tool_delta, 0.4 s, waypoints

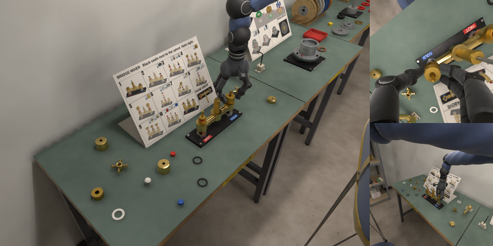R 184 732 936, 0 100 0, -99 0 -17, 39, tips 0 -31 176, 15 30 178, -15 31 179. Camera 844, 0 69 73, 100 0 0

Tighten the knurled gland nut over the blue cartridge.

R498500500500500412501t500499501i500501500m500499500
